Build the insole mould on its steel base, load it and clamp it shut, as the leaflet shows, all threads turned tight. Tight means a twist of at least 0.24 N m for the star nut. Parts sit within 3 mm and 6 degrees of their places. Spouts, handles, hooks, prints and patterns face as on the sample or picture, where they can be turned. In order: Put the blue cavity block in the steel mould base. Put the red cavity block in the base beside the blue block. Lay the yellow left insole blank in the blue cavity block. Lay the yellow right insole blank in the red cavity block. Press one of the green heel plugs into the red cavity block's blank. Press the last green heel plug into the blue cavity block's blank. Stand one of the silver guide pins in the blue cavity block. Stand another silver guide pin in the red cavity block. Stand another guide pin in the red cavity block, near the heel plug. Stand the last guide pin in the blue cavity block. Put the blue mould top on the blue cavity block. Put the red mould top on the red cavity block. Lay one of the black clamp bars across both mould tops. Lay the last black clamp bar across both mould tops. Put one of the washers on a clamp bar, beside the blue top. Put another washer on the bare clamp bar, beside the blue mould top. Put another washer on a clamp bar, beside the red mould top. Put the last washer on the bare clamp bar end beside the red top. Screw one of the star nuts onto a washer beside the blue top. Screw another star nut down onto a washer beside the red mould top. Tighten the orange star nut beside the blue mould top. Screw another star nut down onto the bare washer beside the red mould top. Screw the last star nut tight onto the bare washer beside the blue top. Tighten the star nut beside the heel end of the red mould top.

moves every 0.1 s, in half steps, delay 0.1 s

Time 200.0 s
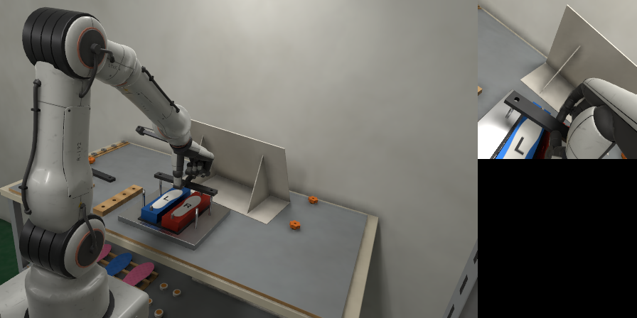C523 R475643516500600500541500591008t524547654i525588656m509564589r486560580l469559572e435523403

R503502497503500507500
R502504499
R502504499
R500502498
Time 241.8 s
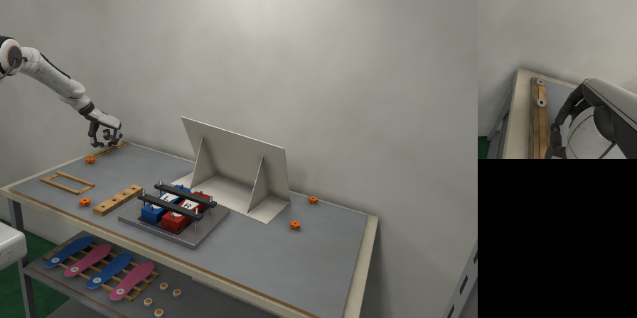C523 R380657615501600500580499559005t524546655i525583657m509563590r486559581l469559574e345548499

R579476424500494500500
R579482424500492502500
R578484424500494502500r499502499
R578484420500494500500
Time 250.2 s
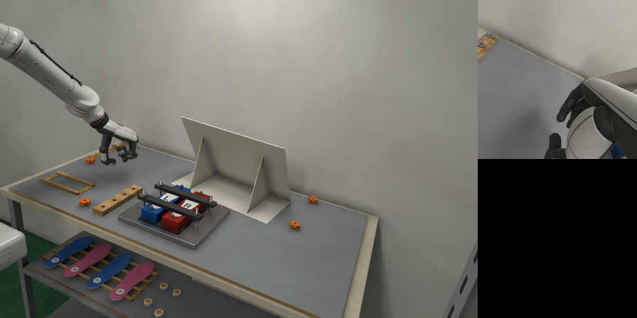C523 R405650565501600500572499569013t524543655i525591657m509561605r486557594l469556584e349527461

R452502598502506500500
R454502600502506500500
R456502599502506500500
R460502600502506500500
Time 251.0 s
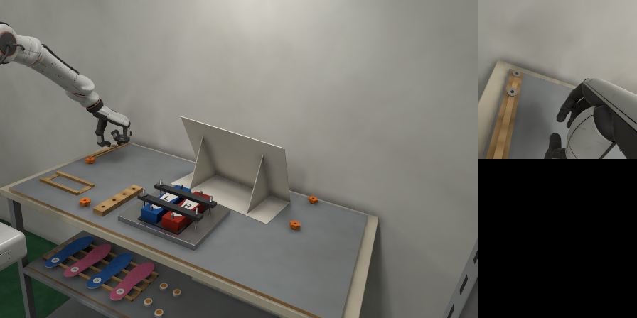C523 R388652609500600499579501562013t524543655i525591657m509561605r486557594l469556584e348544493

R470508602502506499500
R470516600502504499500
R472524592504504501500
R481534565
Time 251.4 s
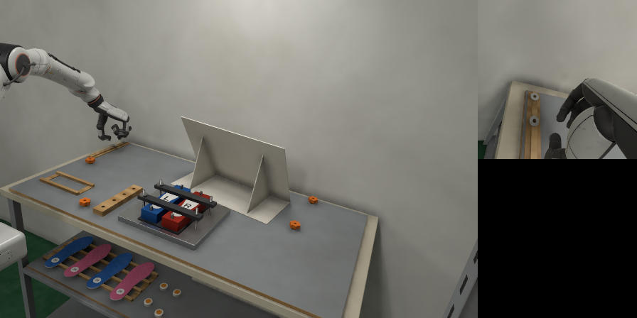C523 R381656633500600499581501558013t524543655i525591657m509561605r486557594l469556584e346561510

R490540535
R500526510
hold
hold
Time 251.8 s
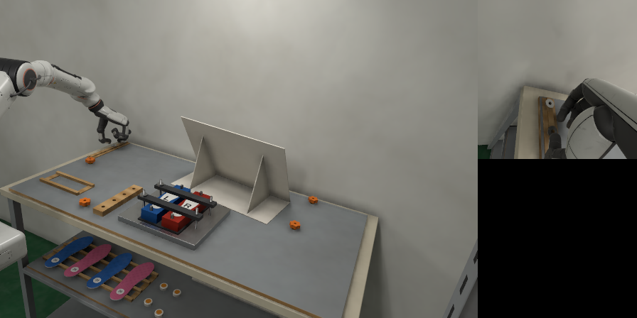C523 R380661636500600500581500558013t524543655i525591657m509561605r486557594l469556584e346568514

hold
hold
R501500496500500498500
R501504494
R501506496
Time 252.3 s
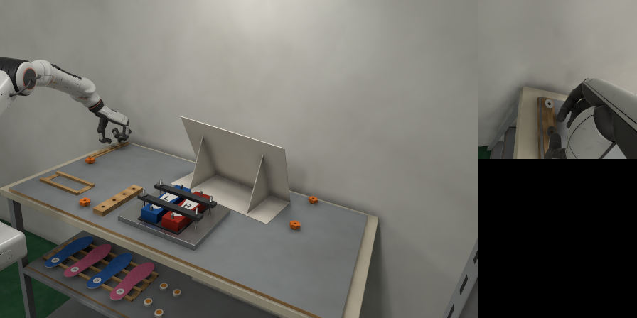C523 R380662636501600500581499558013t524543655i525591657m509561605r486557594l469556584e346567514

R503506497
R503508497
R501508496
R500508498
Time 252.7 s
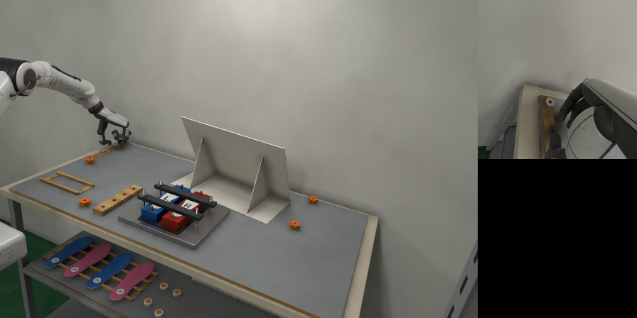C523 R380664636501600500581499558013t524543655i525591657m509561605r486557594l469556584e346568514

R500506498
hold
hold
hold
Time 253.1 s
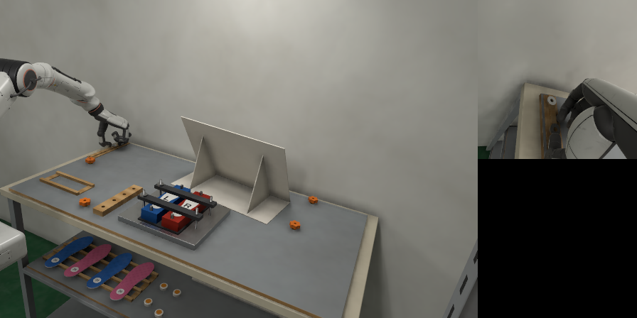C523 R380665636501600500581499559013t524543655i525591657m509561605r486557594l469556584e346568515

Rt500505500i500494500
hold
Ri501494500
Rt501502499i501494499
Rt501502499
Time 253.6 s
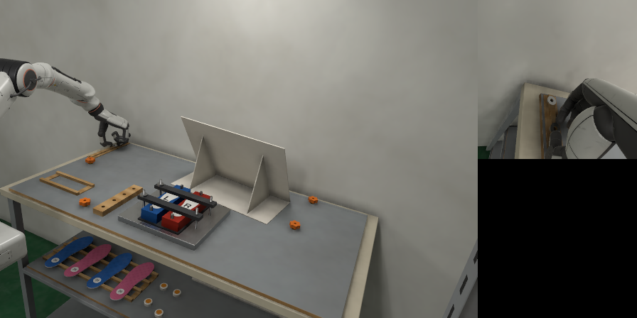C523 R380665636501600500581499559005t524547655i526584657m509561605r486557594l469556584e346568515

Rt500498499i500499499
Rt500501499i500498499m500501499r500500499l501500499
Rt500503498i500496498m500500496r500500496l501501496
Rt501505499i501494498m500500495
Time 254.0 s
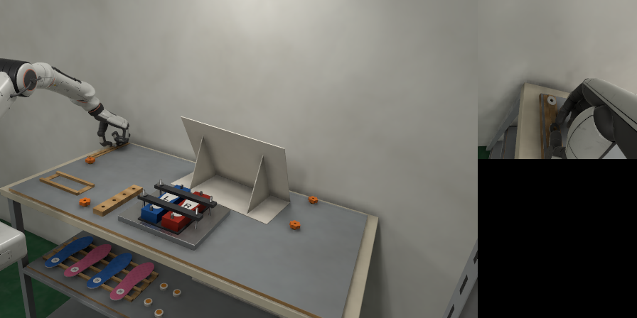C523 R380665636501600500581499559005t524546654i525583657m509562604r486557592l470556583e346568515

Rm500500495r500500496l501501496
Rt501504499i501496498m500500495r500500496l501501497
Rt500502499i500497499m500500496r500500496l500501497
Rm500500496r500501496l500501497
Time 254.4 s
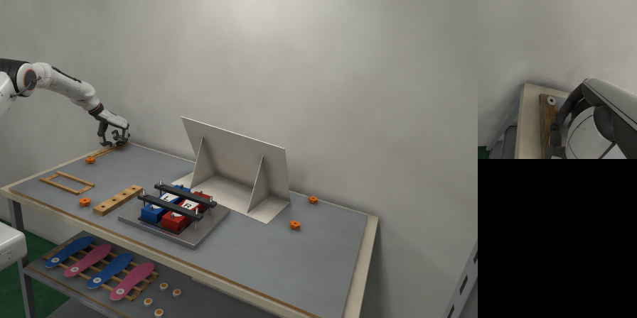C523 R380665636501600500581499558005t525546655i526583657m509562597r486557587l470557578e346568515

Rm500501498
R499494496r500502499
R501470496
R504442493t500503499m500500501l500499501
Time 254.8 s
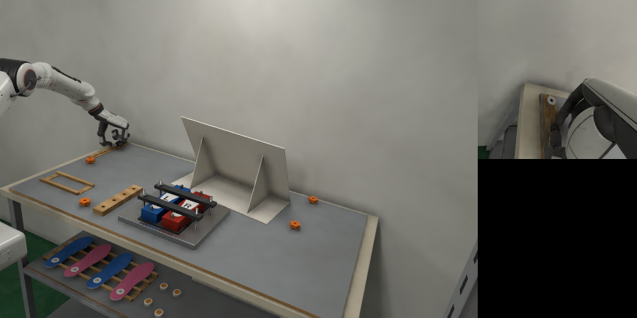C523 R380661636501600500581499558005t524546655i525583657m509562595r486559585l470558576e346567514

R515414481
R525406463
R538416443
R550432428i501497498
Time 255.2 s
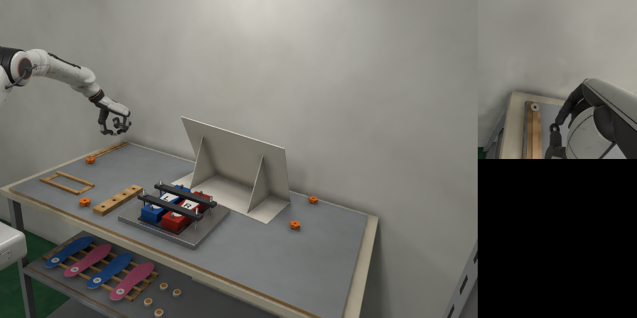C523 R386644627501600501581499559005t524546655i525583657m509562596r486559585l469557577e347555505

R559456417t501504499i501496498m500501498r499500498l501501499
R562470410t501505498m500501497r499501497l500501498
R563486406i501495498m500501496r499501496l500501497
R565494406i501495497m500501496l500501497
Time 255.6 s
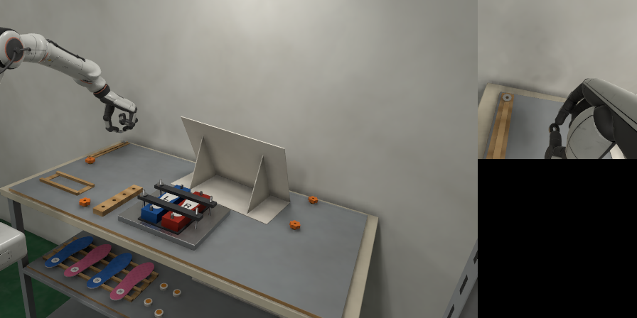C523 R399638607501600501581499559006t525546655i526583657m509563592r485560582l469558574e351542490

R567498407t500506498r500501497
R567498409
R569496409m500500499
R571498410
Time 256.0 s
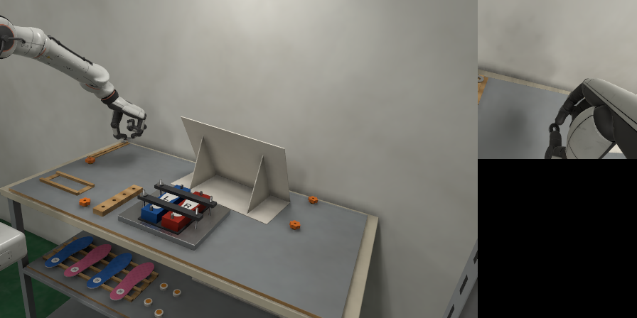C523 R414638588501600501581499559006t524546655i526583657m509564590r486561580l469559573e354534477

R570498414
R572498414
R571496416
R574498415
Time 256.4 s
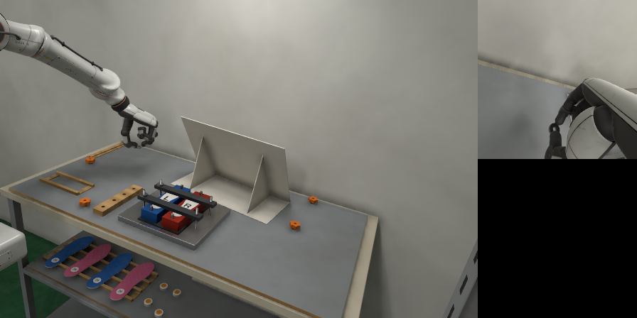C523 R427638572501600500581499559006t524546655i526583657m509564589r486561580l469559573e356530467

R575498417
R575498417
R577498417
R578496420
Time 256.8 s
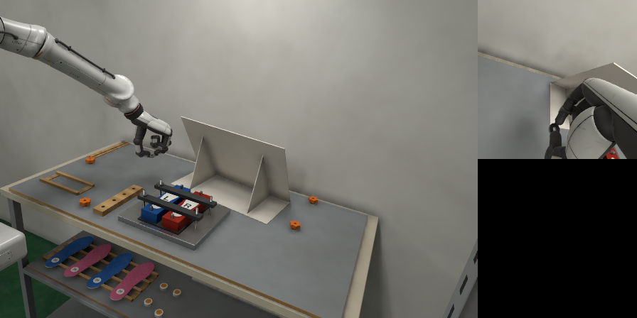C523 R443639554501600500581499559006t524546655i526583657m509564589r486561580l469559573e358528460

R580498422
R579498424
R584498423
R583498425
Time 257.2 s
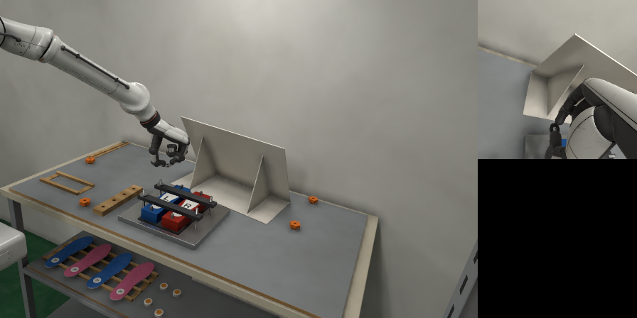C523 R461638537500600500581500559006t524546655i526583657m509564589r486561580l469559573e364529457

R583498427
R585498428
R585500428
R585502428
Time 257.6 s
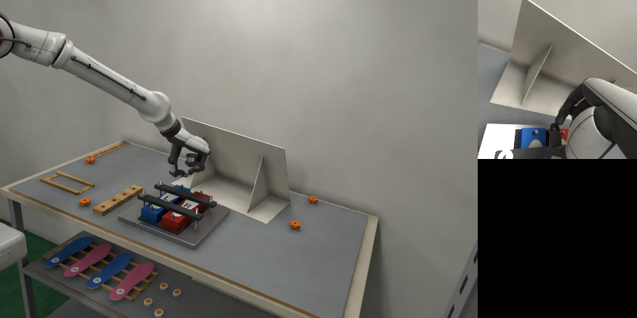C523 R479638521500600500581500559006t524546655i526583657m509564589r486561580l469559573e372531455

R583504427
R580508430
R562516447
R541522464
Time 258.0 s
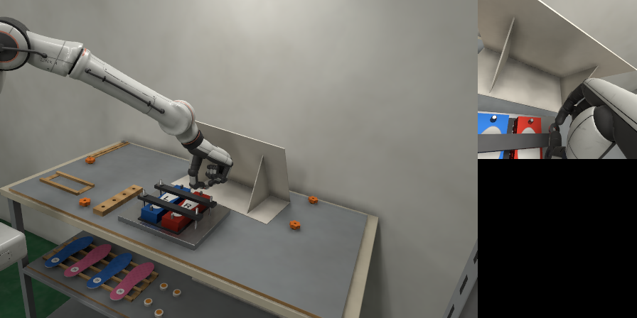C523 R495641507500600500581500559006t524546655i526583657m509564589r486561580l469559573e382536453

R518516484
hold
Rt500505497i500496498r500501499l500501499
Rt500503498i500497499m500500501r500501500l501500500
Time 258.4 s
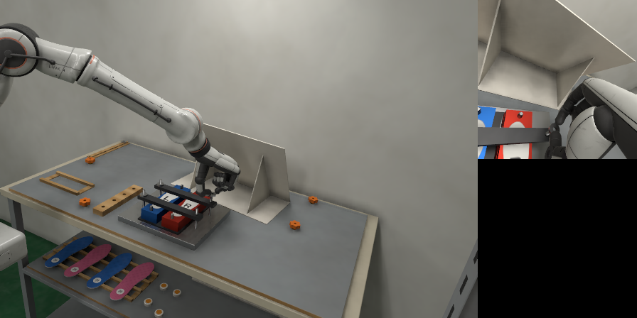C523 R498643505501600500581500559006t524546655i526583657m509564589r486561580l469559573e384537452

Ri500498499m500499503r500499502l501499502
Rm500499504r500498504l501498504
R496498501m500499504r500498504
R494498501m500499503
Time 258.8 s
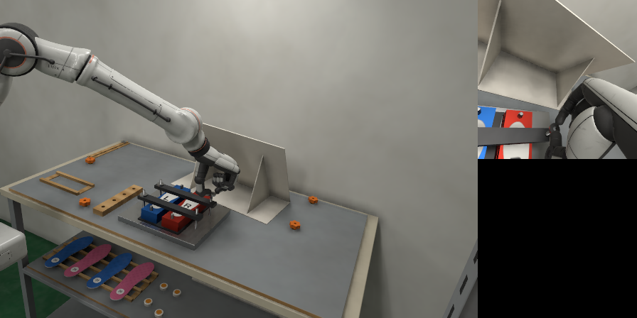C523 R498643505501600500581500559005t524547654i525583657m509563593r486559583l469557576e384537453

hold
hold
hold
R498498500500500498500
R497500497503500497500m500500501r500500501l501500501
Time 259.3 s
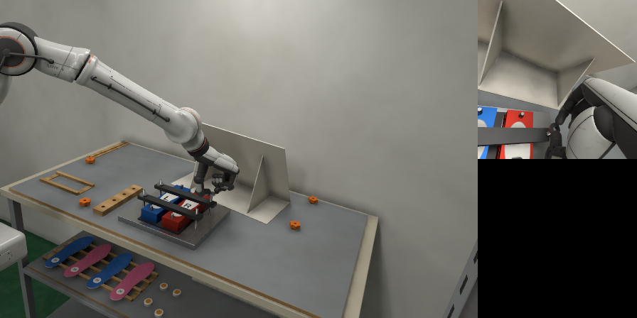C523 R497643505502600500581499559005t524547654i525583657m509562595r486559584l469557576e384537452

R497504497
R497506497
R498508500
R498508500
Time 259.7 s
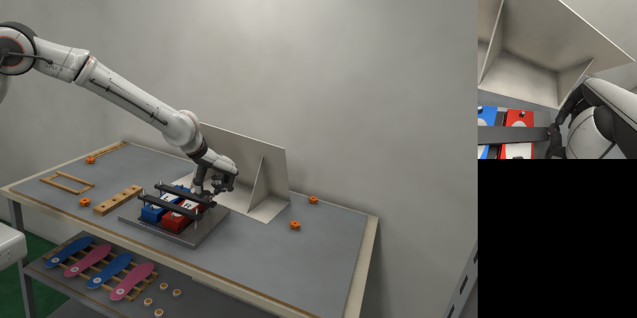C523 R497645505502600501581498559005t524547654i525583657m509562595r486559585l470557577e384537452

R498506500
R496506499
R496508499
R498508500
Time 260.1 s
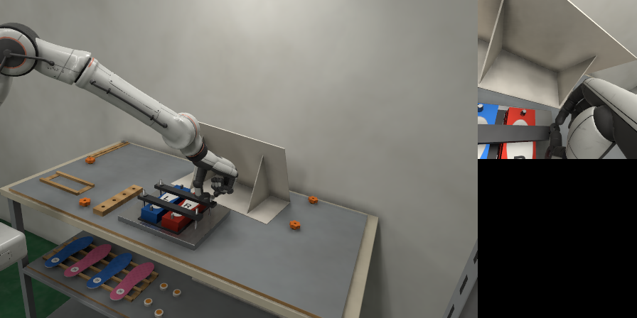C523 R497647505502600501581498559005t524547654i525583657m509562595r486559585l470557577e384537453

R498508500
R498506500
R498506500
R498506500
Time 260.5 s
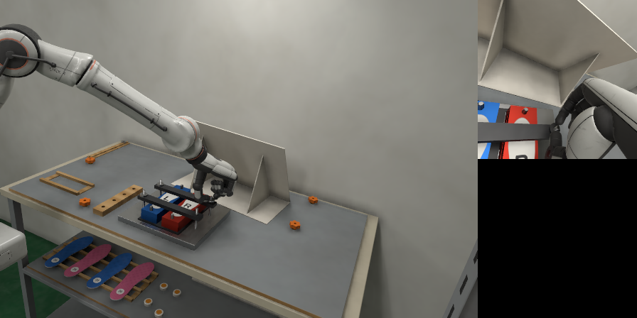C523 R497649505502600501581498559005t524547654i525583657m509562595r486559585l470557577e385538453

R499506498
hold
R498500500
hold
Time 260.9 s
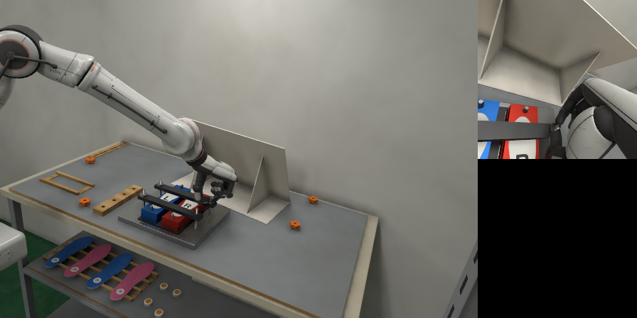C523 R497650505502600501581498559005t524547654i525583657m509562595r486559585l470557577e386538453

hold
Rt500501500
Rt500501500i500499500
Rt500499500i500501500
Rt500498500i500502500
Rt500497500i500503500
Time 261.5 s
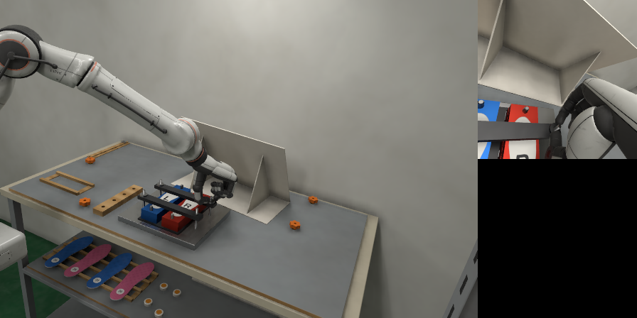C523 R497650505502600501581498559006t524546654i525584657m509562596r486559585l470557577e386538453

Rt500495500i499507500m500500502r500499502l500499502
Rt500498500i499505500m500499505r500498504
Rm500500507r500499506l500500504
Rm500500506r500499506l500500504
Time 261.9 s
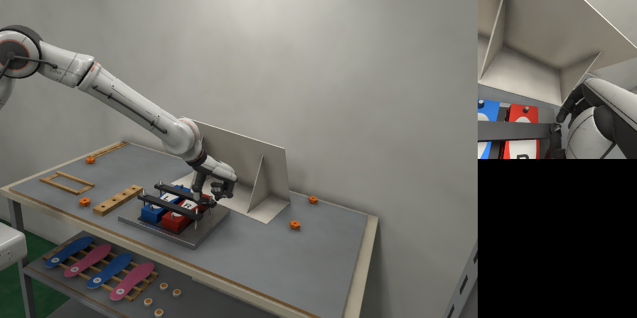C523 R497650505502600501581498559012t524542654i525590657m509561599r486557588l469556579e386538453

Rr500500503
Rm500501503r500500502l501500502
Rl501500502
hold
Rl500499501
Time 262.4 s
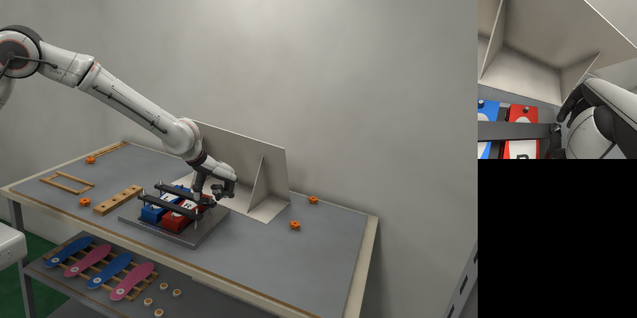C523 R497650505502600501581498559013t524543654i524591657m509562605r486557593l470556584e386538453

R496488501
R488468509
R472456524
R448462547502502500500
R429476567
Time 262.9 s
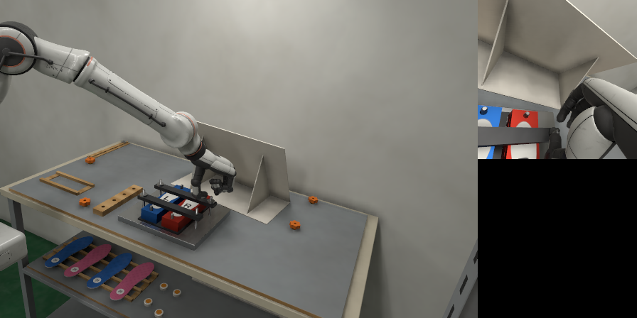C523 R492643511502600502581497558013t524543654i524591657m509562605r486557593l469556584e380535453

R421484574501504502500
R421490574503504503500
R421496574503504503500
R423498572503504505500
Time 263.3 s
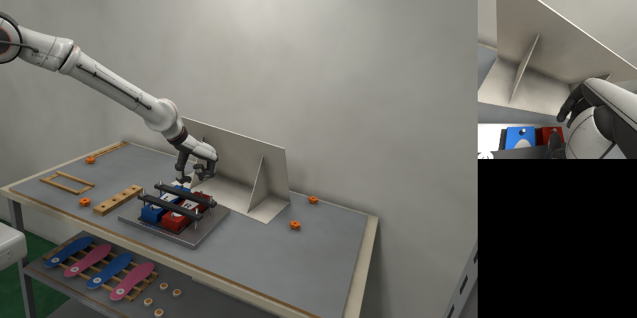C523 R477641525501600503583497556013t524543654i524591657m509562605r486557593l469556584e371531456

R423498574505504505500
R422498576505504503500
R424498577503504503500
R426498577503504505500
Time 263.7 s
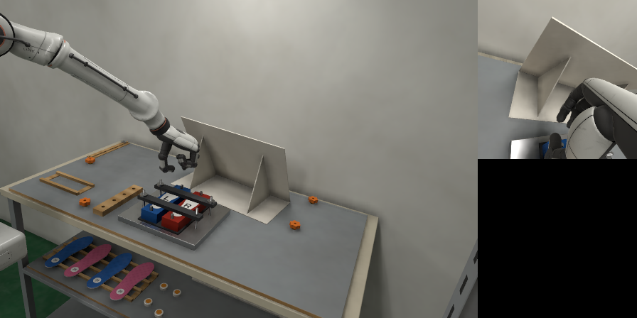C523 R461641542500600506585497553013t524543654i524591657m509562605r486557593l469556584e365530460

R426498579505504505500
R428500580505504503500
R430500580505504503500
R430500580505506503500
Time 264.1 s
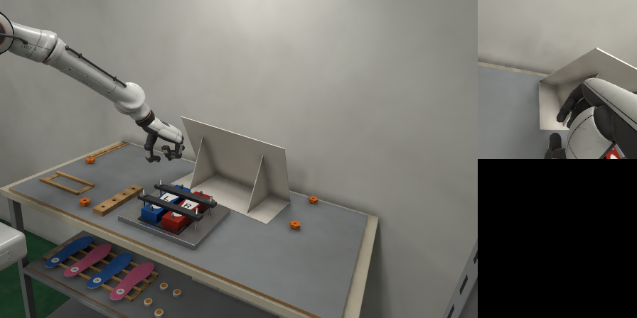C523 R446641560498600508586498551013t524543654i524591657m509562605r486557593l469556584e361530465

R430500580505506503500
R434498581503504503500
R436498581503504503500
R435498583505504503500
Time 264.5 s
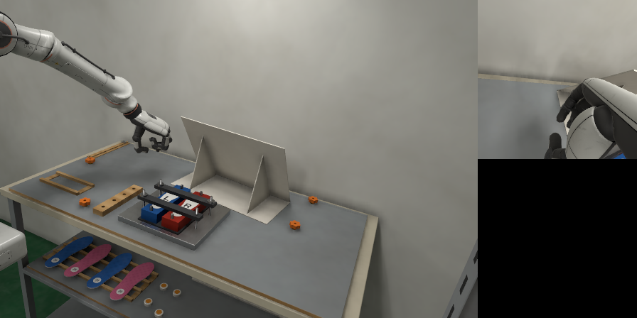C523 R431641578496599511588498547013t524543654i524591657m509562605r486557593l469556584e359533473

R438498582505504503500
R437498584505504503500
R439500584505502503500
R441500587505502503500
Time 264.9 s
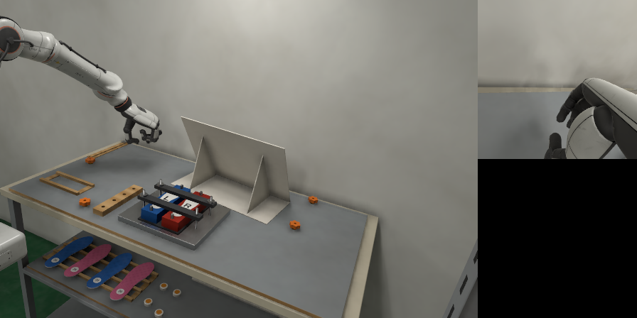C523 R418641598495599514590499544013t524543654i524591657m509562605r486557593l469556584e357538484

R443498585506504501500
R444498588506504501500
R444498590506504501500
R446502590505504503500
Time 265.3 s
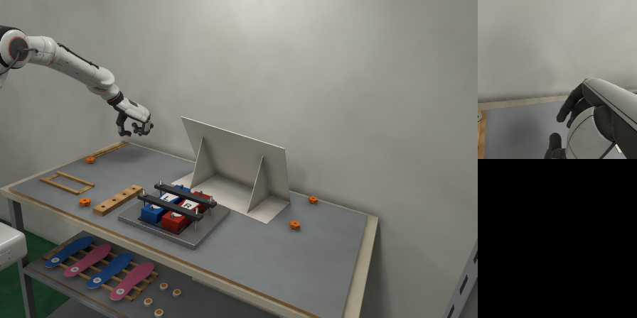C523 R406641617494598517591499541013t524543654i524591657m509562605r486557593l469556584e354547496

R446504588505504503500
R449512585506504501500
R449522587506504501500
R453538579506504501500
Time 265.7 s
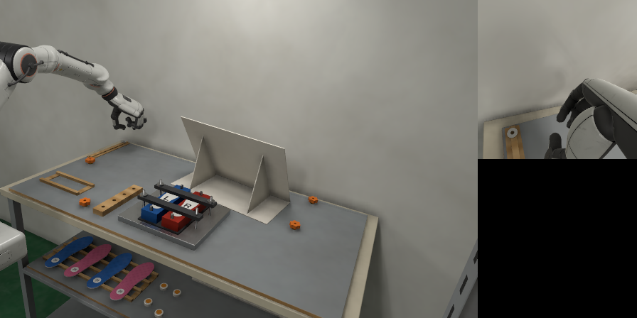C523 R393644640492598520593500537013t524543654i524591657m509562605r486557593l469556584e351562510

R462558565
R473570547504502501500
R486568523
R496550507
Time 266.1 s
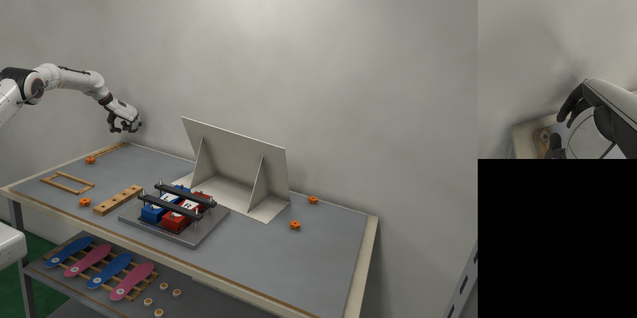C523 R386657651492597521594500535013t524543654i524591657m509562605r486557593l469556584e349579520

R504520499
R505502497
R503496497
hold
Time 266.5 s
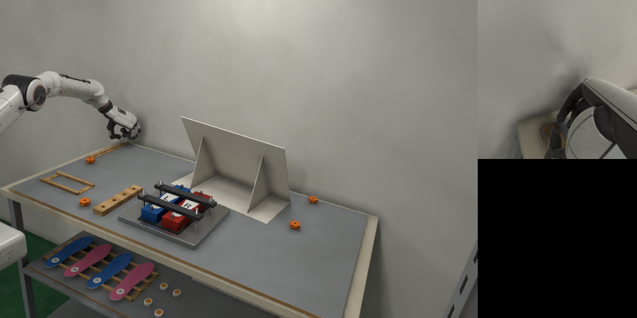C523 R386661651492597522594500535013t524543654i524591657m509562605r486557593l469556584e349580520

hold
hold
R503496495
R505496495
hold
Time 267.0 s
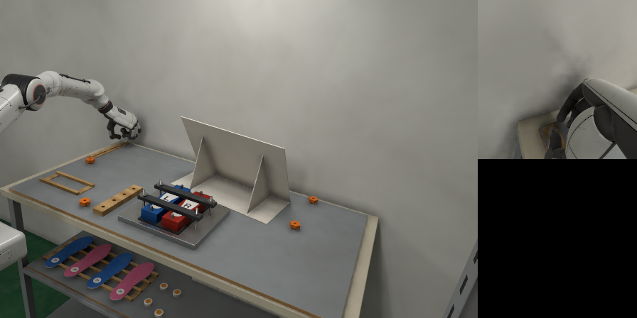C523 R387661651492597522593499535013t524543654i524591657m509562605r486557593l469556584e349580520

hold
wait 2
R501500496
R499504496502500500500
R499506496
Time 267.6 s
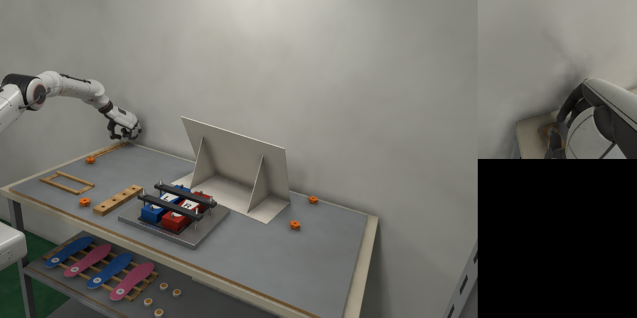C523 R387662651492597523593499536013t524543654i524591657m509562605r486557593l469556584e349579519

R499508496
R501508496
R501508496
R503506497
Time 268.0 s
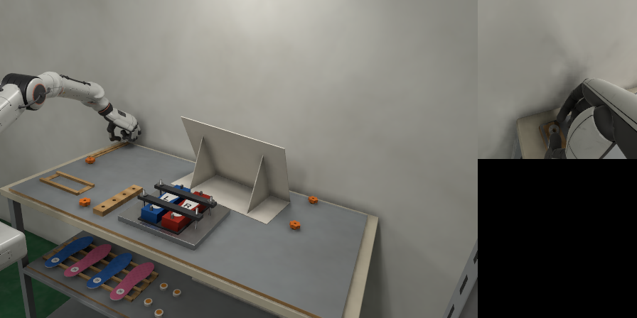C523 R387664651492597523593499536013t524543654i524591657m509562605r486557593l469556584e349580520

R500508498
R500506498
hold
hold
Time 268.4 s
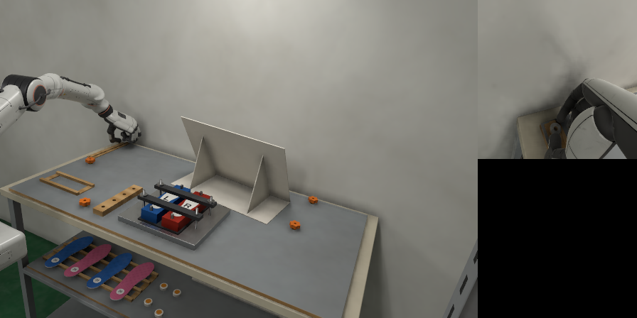C523 R387666651492597523593499536013t524543654i524591657m509562605r486557593l469556584e349580520

hold
Ri500499499
Rt501505500i501494499
Ri501495500
Rt500504500i500495500
Rt500499500i501495500
Ri500498499
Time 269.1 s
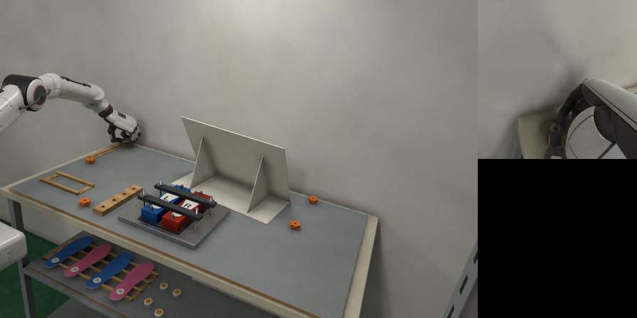C523 R387665651492597523593499536006t524546655i525585657m509562605r486557593l469556584e349580520

Rt500502498i500497498m500500496r500501497l501500497
Ri500499498r500500496l501501496
Rt500505499i500497500m500500495r500500496
Ri501496499m500500495r500500496l501501496
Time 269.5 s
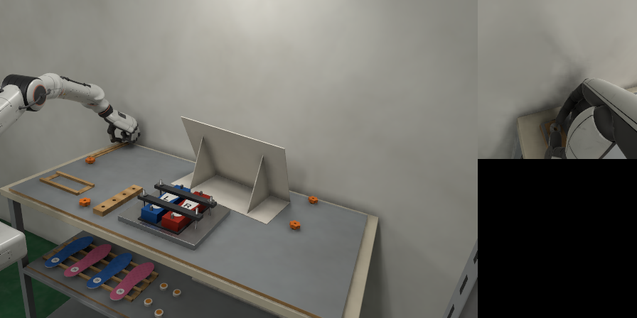C523 R387666651492597523593499535006t524546654i525584656m509562602r486557590l470556581e349580520

Rt501505499r500500496
Rm500500496r500501496l500501497
R501482496t501503499i500498500m500500496r499501496l500501497
R503456495r499502498l500501498
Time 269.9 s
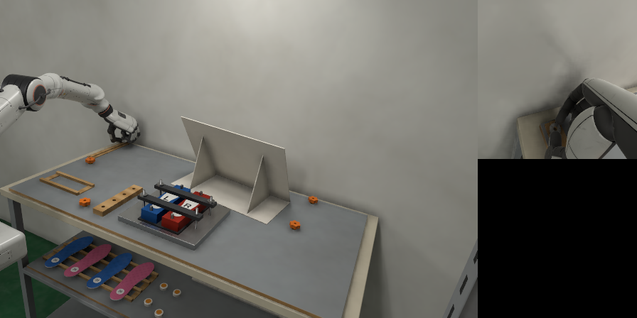C523 R387665651492597523593499535006t525546655i526584656m509562596r486558586l470557577e349580520

R510426486t500503499i500498499m500500499
R517410473m500500501r500501501l500499501
R527410455t500503499i500497499
R538422435
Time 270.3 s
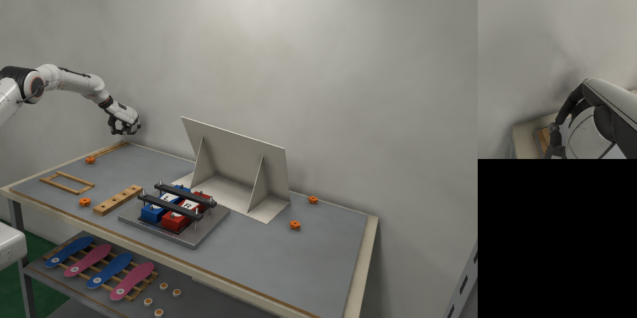C523 R389650647492597524593499535005t525547654i525584657m509562595r486559585l469557576e350567513

R547446421r500500499l501500500
R555464414m500500499l501501499
R556480408t500504499i501496498r500501498
R559488405t500504498m500501497r500501497l500501498
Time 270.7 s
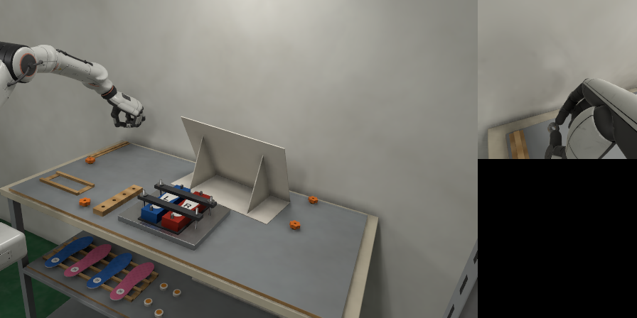C523 R399639630492597524593499536004t525547655i525583657m509562594r486559584l470558576e353550499

R557494407t500505498i501495497m500501497l500501498
R557498407m500501497r499501497l500501498
R556498408m500501497l500501498
R559498407r499501498
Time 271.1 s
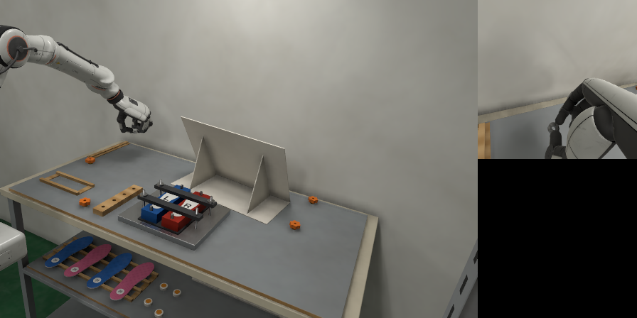C523 R413639607492597524593499536005t524547655i525583657m509564590r485561581l469559573e356539486

R559498407
R557498407
R557498407
R557498407
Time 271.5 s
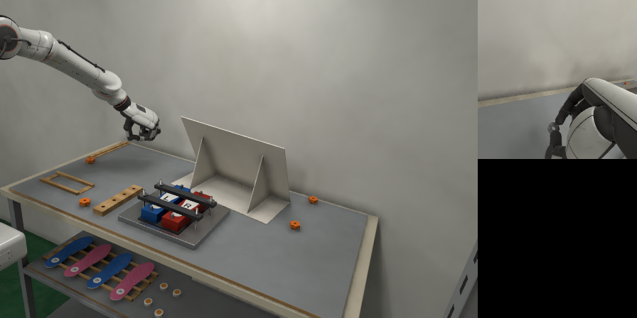C523 R425639588492597524593499536005t524547655i525583657m509564589r485561580l469559573e358533474

R559498407
R557498407
R556498408
R556498408
